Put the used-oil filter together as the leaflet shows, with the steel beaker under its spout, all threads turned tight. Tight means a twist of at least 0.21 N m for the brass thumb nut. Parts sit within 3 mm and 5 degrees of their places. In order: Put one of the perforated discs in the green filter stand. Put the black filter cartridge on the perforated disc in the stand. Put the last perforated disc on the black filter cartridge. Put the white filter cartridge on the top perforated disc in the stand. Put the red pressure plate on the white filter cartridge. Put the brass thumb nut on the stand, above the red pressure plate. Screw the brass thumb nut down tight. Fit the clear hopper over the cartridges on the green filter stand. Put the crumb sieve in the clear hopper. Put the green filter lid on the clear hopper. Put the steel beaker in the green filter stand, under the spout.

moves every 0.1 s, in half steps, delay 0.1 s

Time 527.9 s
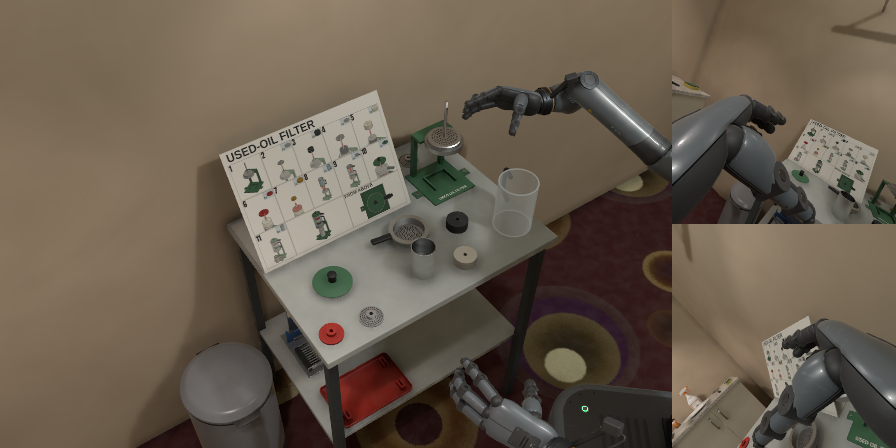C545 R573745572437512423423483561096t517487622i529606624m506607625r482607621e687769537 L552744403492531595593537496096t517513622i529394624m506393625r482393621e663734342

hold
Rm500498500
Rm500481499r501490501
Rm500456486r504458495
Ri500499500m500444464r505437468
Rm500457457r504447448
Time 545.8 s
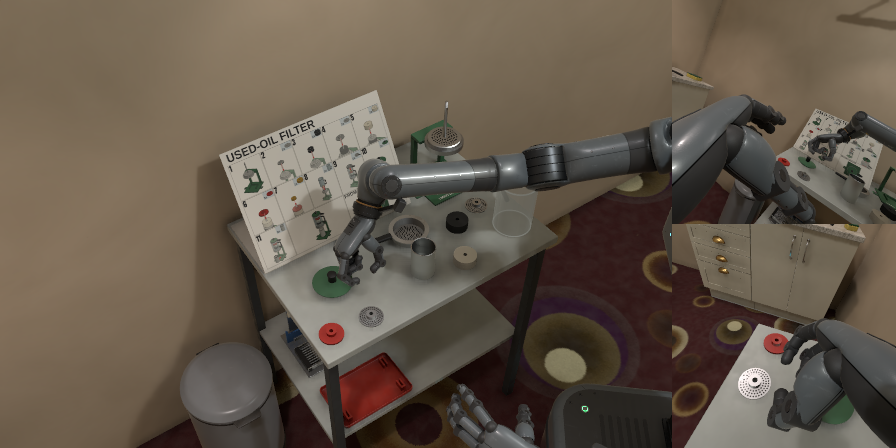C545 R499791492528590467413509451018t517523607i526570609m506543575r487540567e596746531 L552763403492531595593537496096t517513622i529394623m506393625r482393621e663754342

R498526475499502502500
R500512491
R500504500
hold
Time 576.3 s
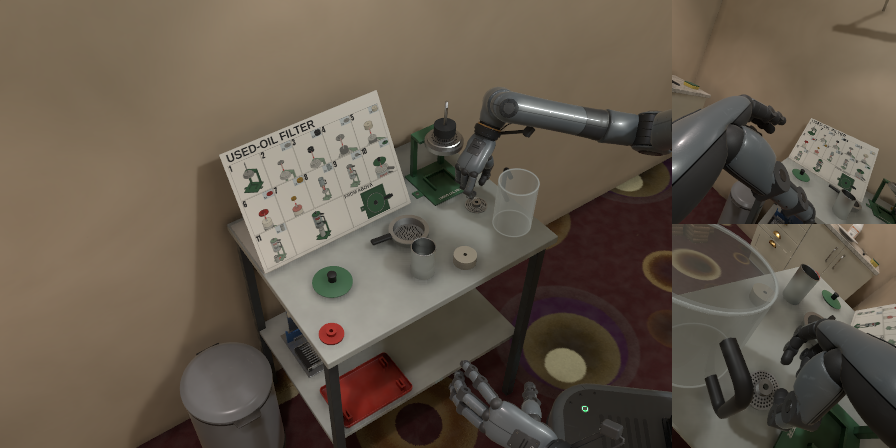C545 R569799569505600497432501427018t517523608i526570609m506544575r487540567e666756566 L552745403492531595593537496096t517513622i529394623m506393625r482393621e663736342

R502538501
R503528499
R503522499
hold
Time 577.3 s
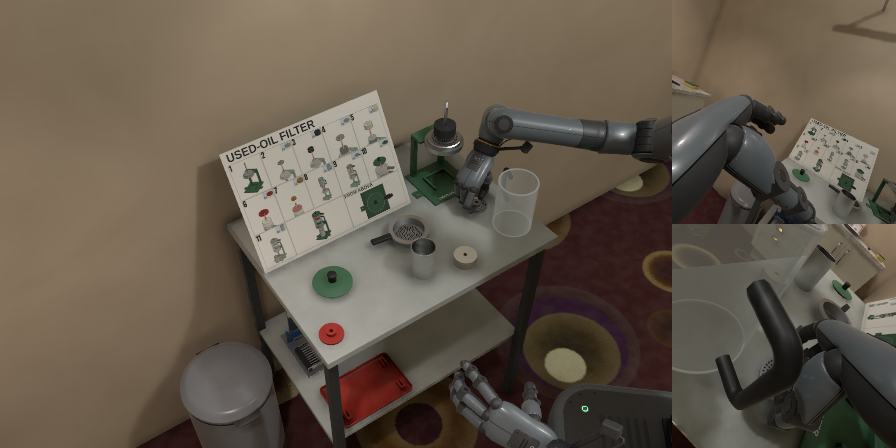C545 R570810569505600497432501427017t517523608i526570609m506544575r487540567e666758564 L552745403492531595593537496096t517513622i529394623m506393625r482393621e663736342

Ri499495500
Ri499495500
Rt500501500i499494500
Rt500499500i500499500
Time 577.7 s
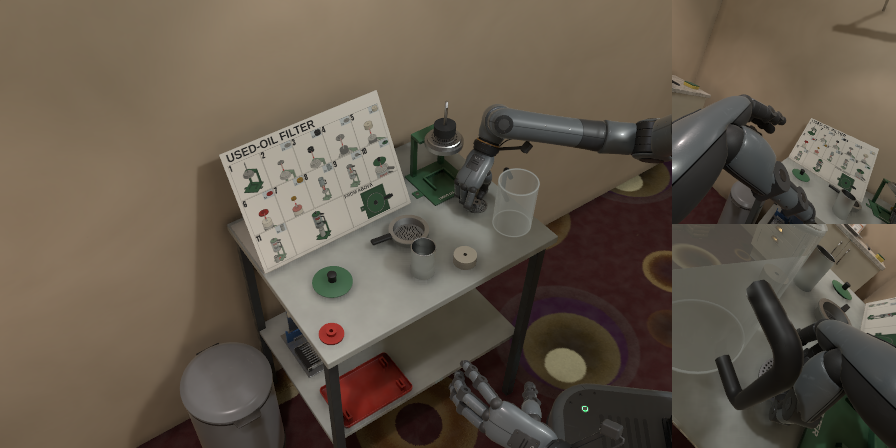C545 R570810569505600497432501427009t517528608i525563609m506544575r487540567e666758564 L552745403492531595593537496096t517513622i529394623m506393625r482393621e663736342

Rt501502499i500497498m500500499r500500499
Rt501506497i500495496m500500497r500500497
Rt501509496i499492495
Rm500500497r500500497
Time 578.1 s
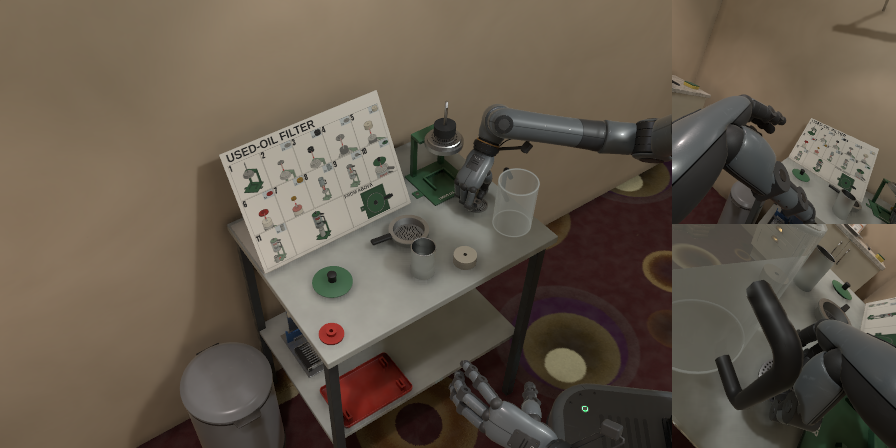C545 R570810569505600497432501427008t517528607i525561609m506544574r487540566e666758564 L552745403492531595593537496096t517513622i529394623m506393625r482393621e663736342

R500498500t501508498i499491497m500500497r500500497
R500494500t502508498m500500497r500500497
R500486500m500500497r500500497
R500480500m500500497r500500497
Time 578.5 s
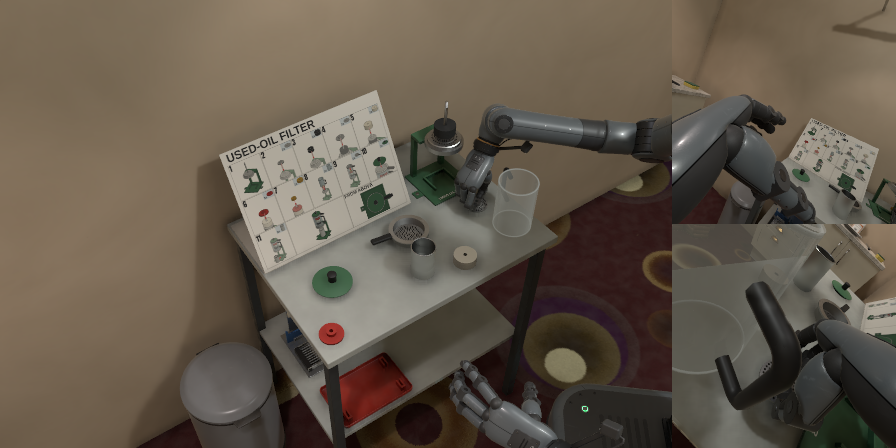C545 R570809569505600497432501427006t516529607i525560609m506544570r487540562e666758564 L552745403492531595593537496096t517513622i529394623m506393625r482393621e663736342

R500474500
R500472500m500500497r500501498
R500476500
R500482500
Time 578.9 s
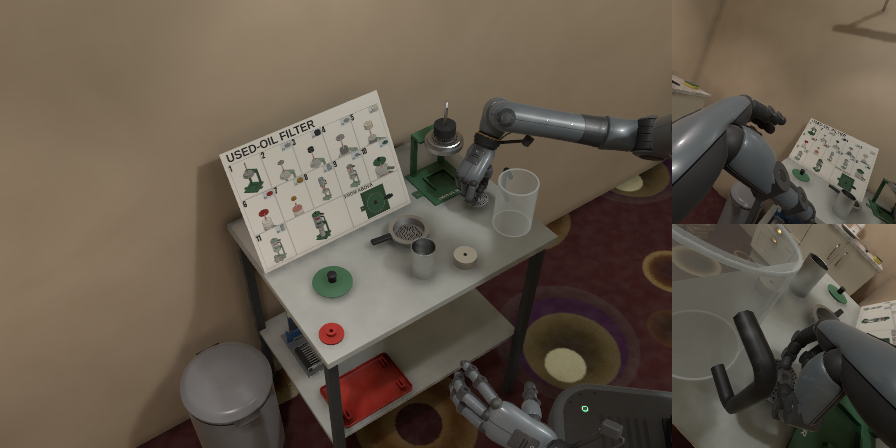C545 R570804569505600497432501427006t516529607i525560609m506544567r487540559e666757565 L552745403492531595593537496096t517513622i529394623m506393625r482393621e663736342

R500490500m500501498r500501498
hold
hold
R500480496500504500500
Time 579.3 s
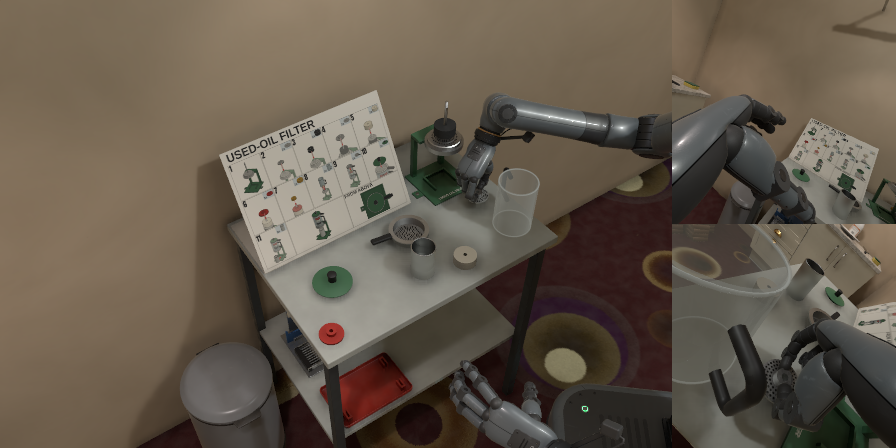C545 R570802569505600497432501427006t516529607i525560609m506545564r487542557e666757566 L552745403492531595593537496096t517513622i529394623m506393625r482393621e663736342

R498458488500508500500
R494434484499514502500
R490414483497522501500
R486406492497526501500
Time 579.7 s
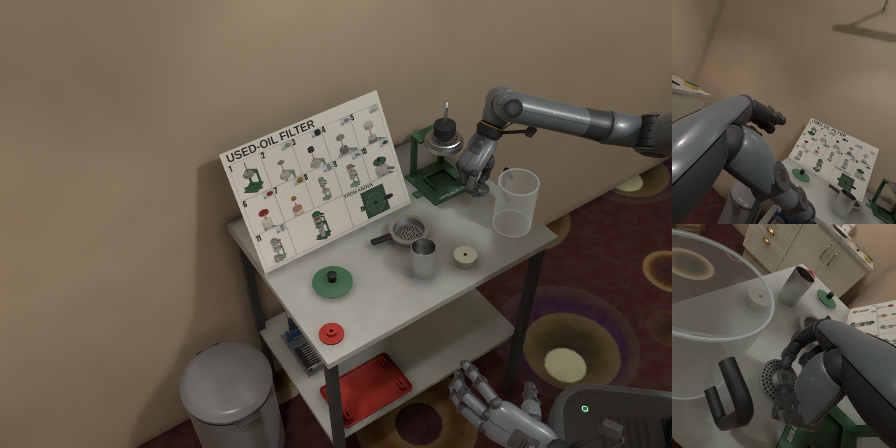C545 R569793567504600497428501431006t516529607i525560609m506545564r487542557e667756566 L552745403492531595593537496096t517513622i529394623m506393625r482393621e663736342

R482406501499526502500
R479404513499528502500
R477406523497528501500
R475410528497528501500
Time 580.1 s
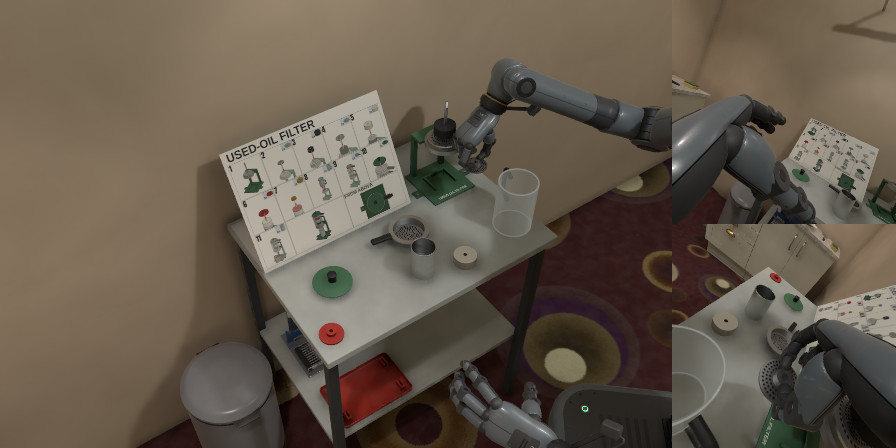C545 R565772567502600496415499448006t516529607i525560609m506545564r487542556e665753569 L552745403492531595593537496096t517513622i529394623m506393625r482393621e663736342

R472410534499528502500e460476517
R473414538499526502500
R473416543499522502500
R472420549500516500500
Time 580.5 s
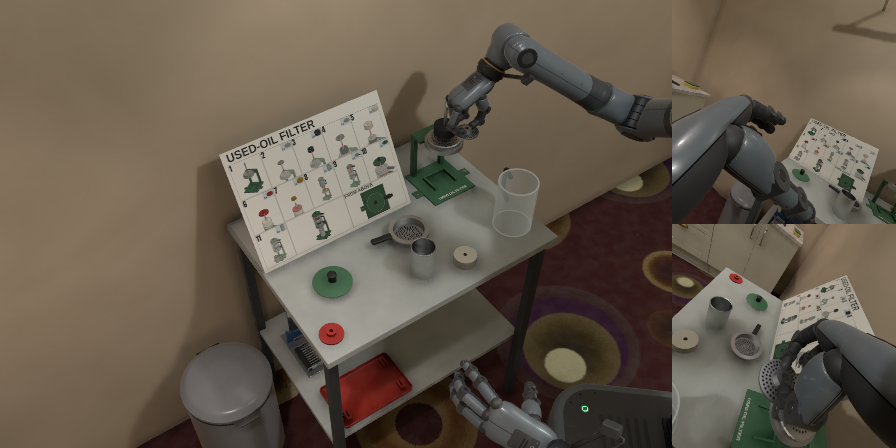C545 R559752574500600494406498467006t516529607i525560609m506545564r487542556e657748573 L552745403492531595593537496096t517513622i529394623m506393625r482393621e663736342

R471426553500510500500
R471444551
R476464544
R484492532
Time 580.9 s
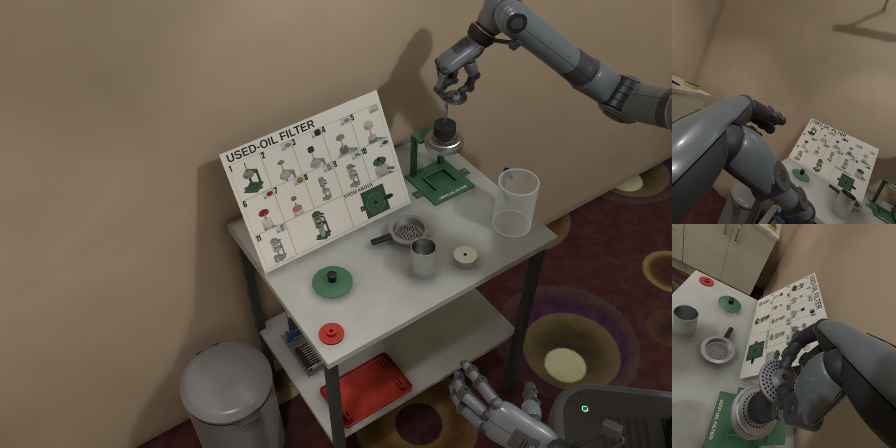C545 R553737585500600494403498475006t516529607i525560609m506545564r487542556e647738578 L552745403492531595593537496096t517513622i529394623m506393625r482393621e663736342

R490516522
R495532511
R499536502t503508497i499491494r500501500
R500524500
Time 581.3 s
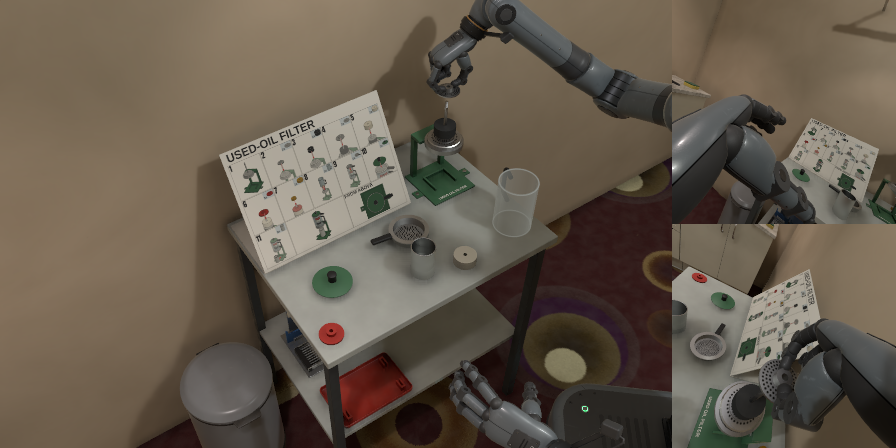C545 R550739591500600494403498475006t516529607i525560609m506545564r487542556e645736578 L552745403492531595593537496096t517513622i529394623m506393625r482393621e663736342

R500508500
hold
hold
R500506500
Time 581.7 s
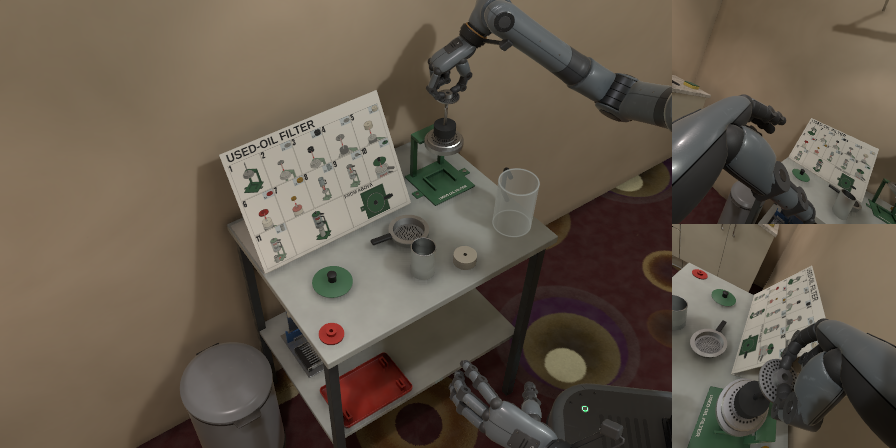C545 R550742591500600494403498475007t516529607i525560609m506545564r486543556e646738578 L552745403492531595593537496096t517513622i529394623m506393625r482393621e663736342

R500514500
R500516500
R500514500
R500512500
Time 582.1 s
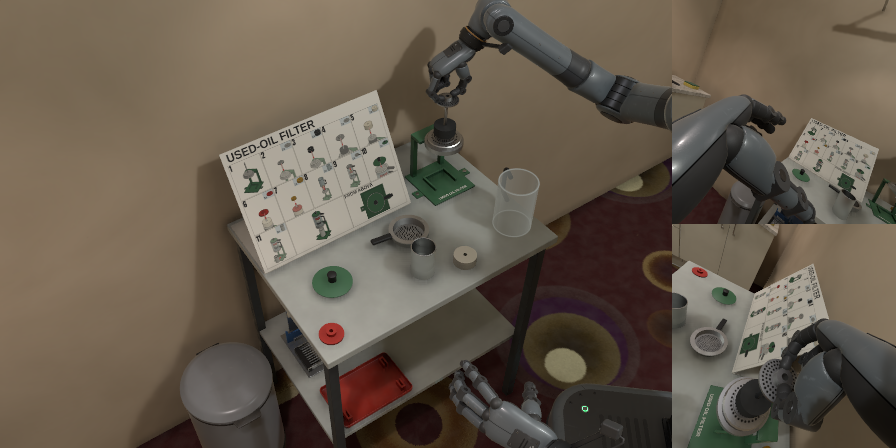C545 R550745591500600494403498475007t516529607i525560609m506545564r486543556e647738577 L552745403492531595593537496096t517513622i529394623m506393625r482393621e663736342

R500510500
R500506500
hold
hold
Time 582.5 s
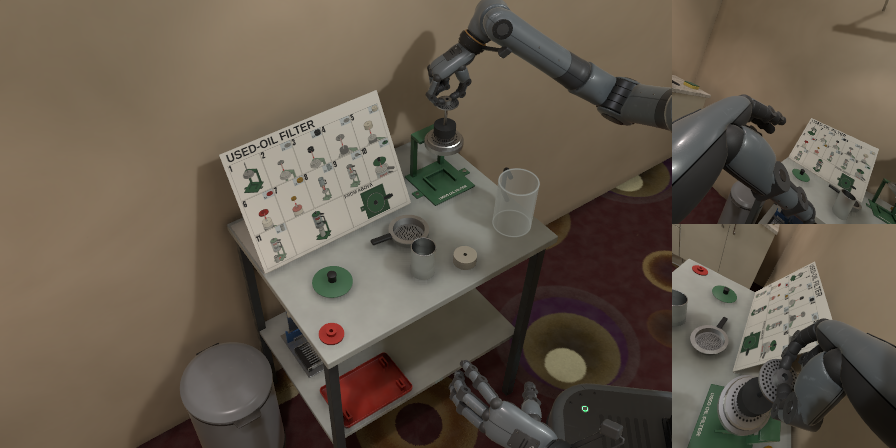C545 R550746591500600494403498475007t516529607i525560609m506545564r486543556e647739577 L552745403492531595593537496096t517513622i529394623m506393625r482393621e663736342

R502516501
R502534501
R500544500
R500548500
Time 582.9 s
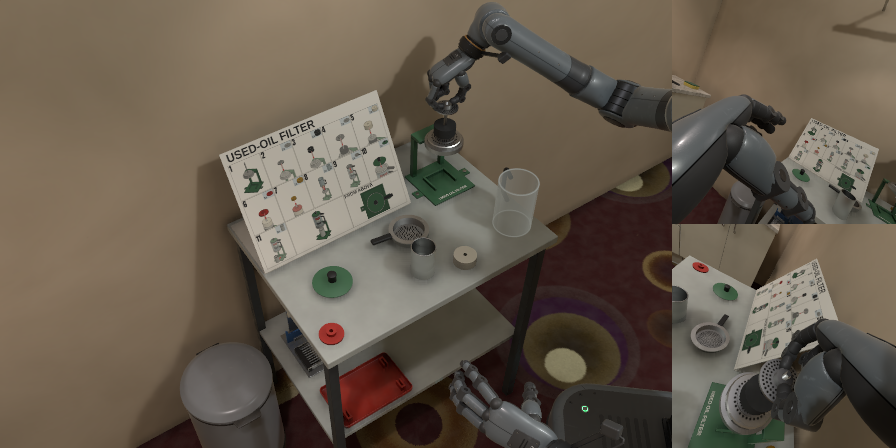C545 R550751591500600494403498475007t516529607i525560609m506545564r486543556e648741576 L552745403492531595593537496096t517513622i529394623m506393625r482393621e663736342

R500544500
R500538500
R502530501
R500520500
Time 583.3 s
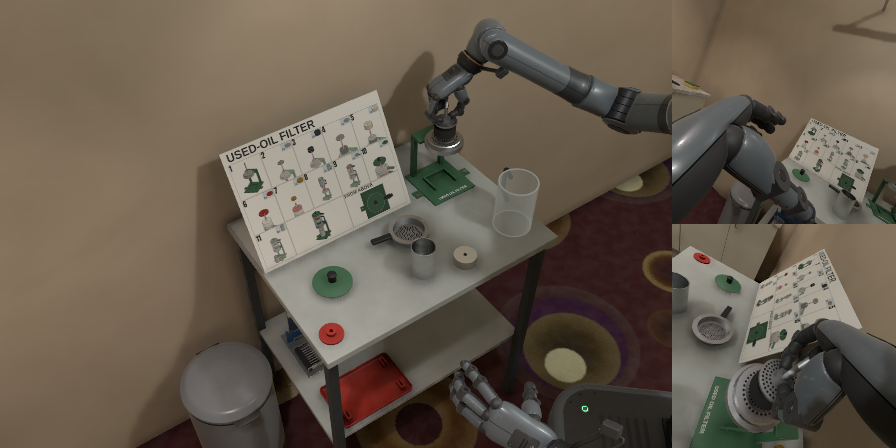C545 R550761591500600494403498475007t516529607i525560609m506545564r486543556e650744574 L552745403492531595593537496096t517513622i529394623m506393625r482393621e663736342

hold
Rt502506498i499493497
Rt501502499i500498499
Rt500499500i500501500
Rt500498500i500501500
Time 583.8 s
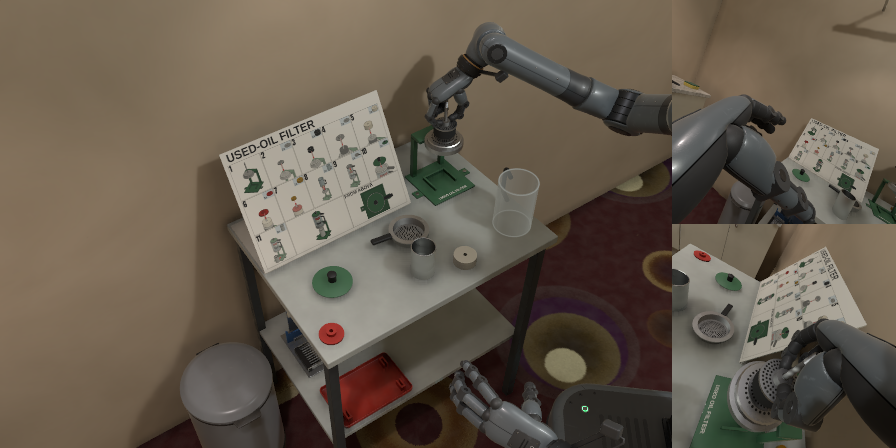C545 R550762591499600494403498475007t516529607i525560609m506545564r486543556e651745574 L552745403492531595593537496096t517513622i529394623m506393625r482393621e663736342

Rt500497500i500501500
Rt500497500i500502500
Rt500494502i501507500m500500502r500499502
Rt501494501m500499505r500499505
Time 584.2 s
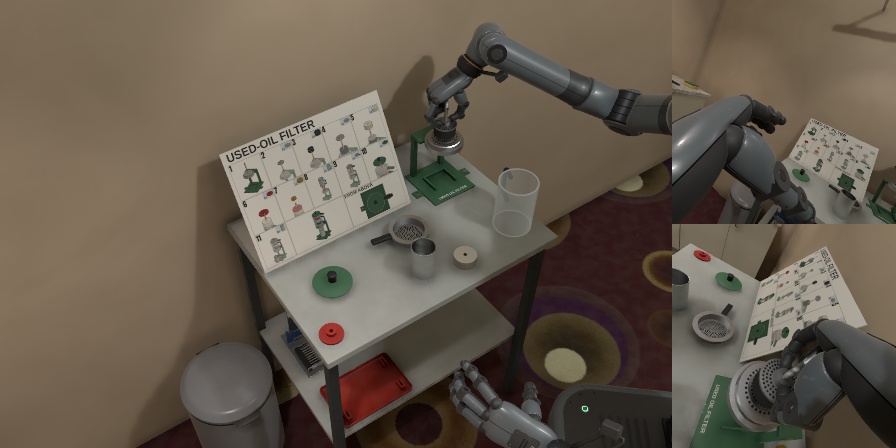C545 R550762591500600494403498475011t516527607i525562609m506545564r486543556e651745574 L552745403492531595593537496096t517513622i529394623m506393625r482393621e663736342

Rt501494501m500498507r500499505
Rm500499507r500499505
R500498500t501497500m500500506r500499505
R501482503r500499505
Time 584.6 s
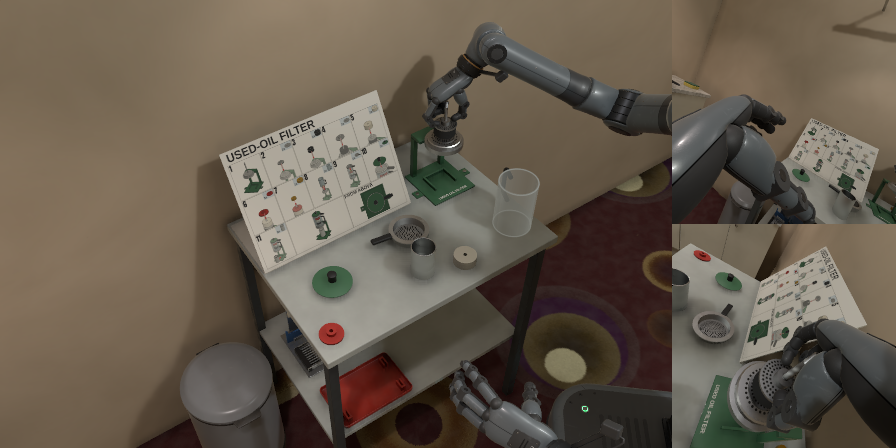C545 R550762591500600494403498475019t517521607i526569609m506543570r487541562e651745574 L552745403492531595593537496096t517513622i529394623m506393625r482393621e663736342

R501462503t500499500
R501444503t500503500m500500501
R499436502t499504500m500500501
R499442502
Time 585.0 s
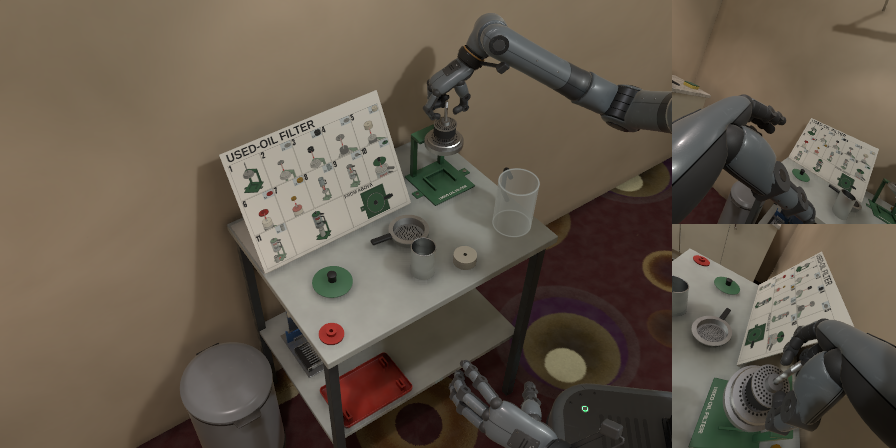C545 R550755591500600494403498474020t518520608i526569609m506544574r487540567e650743575 L552745403492531595593537496096t517513622i529394623m506393625r482393621e663736342

R501456503t500502500
R501476503
hold
hold
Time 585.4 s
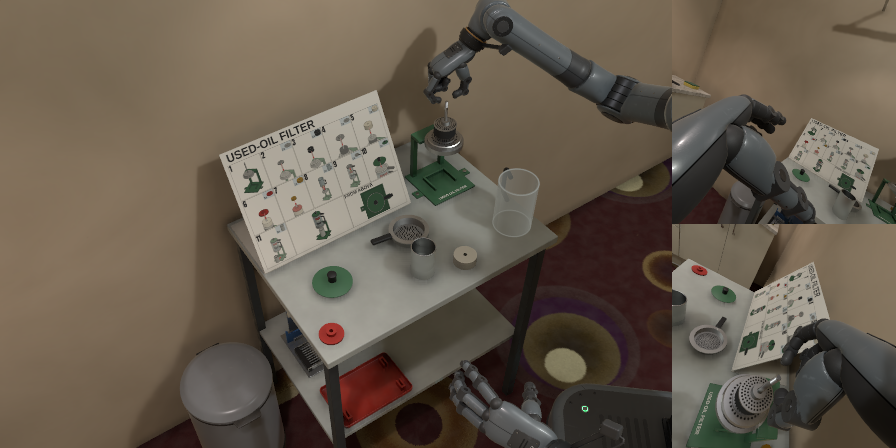C545 R550745592500600494403498475016t517523608i526569609m506544575r487540567e647738577 L552745403492531595593537496096t517513622i529394623m506393625r482393621e663736342

hold
Rt500500501i500501502
Rt499494508i500509510
Rt499481515i502522516
Rt500471514i503529513
Rt501471507i502523505
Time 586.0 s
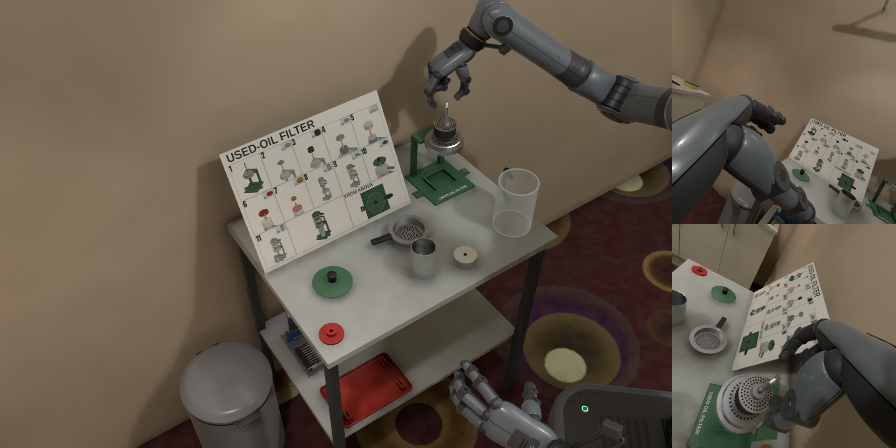C545 R550745592500600494403498475035t516512620i527585623m506544575r487540567e647738577 L552745403492531595593537496096t517513622i529394623m506393625r482393621e663736342

Rt501482500i501513499
Rt500491498i500506498
hold
hold
R501490487t500501500i500498500
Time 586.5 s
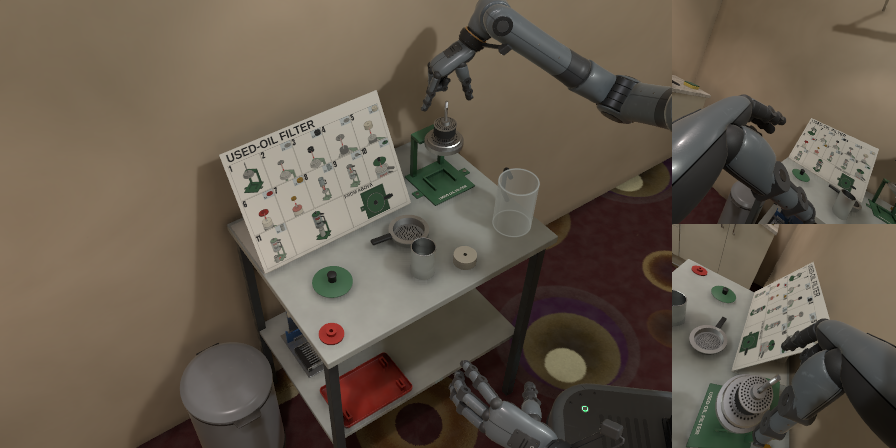C545 R550745592500600494403498475069t517488622i529603624m506544575r487540567e647738577 L552745403492531595593537496096t517513622i529394623m506393625r482393621e663736342

R504482471t500507502i499493501
R511492446498504499500t500511501i499490500
R514510423496510498500t500509501i499492499
R516526413494518498500
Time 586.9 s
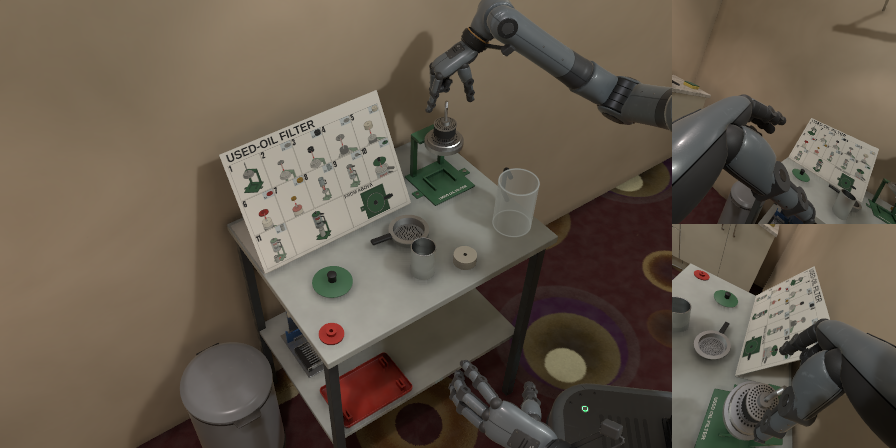C545 R551743585500600494403498476059t517493623i528595627m506544575r487540567e648740577 L552745403492531595593537496096t517513622i529394623m506393625r482393621e663736342

R517536411492524499500t500505500i500501499
R515546411490528498500t500505500i500499500
R515552415488528497500i500496500e529548464
R515556419487530499500i500498500e529550458
